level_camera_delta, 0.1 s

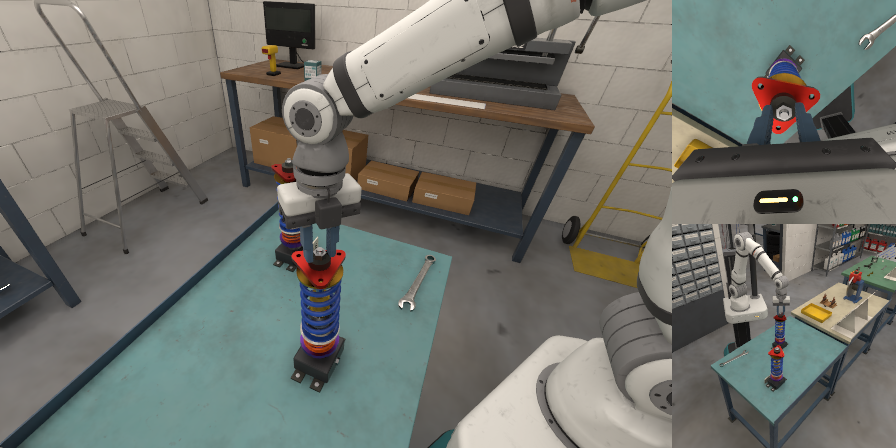R -16 339 391, 0 100 1, 93 0 38, 28. Camera 652, 2 59 81, 100 -3 0

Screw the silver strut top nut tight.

R500500500500500500472
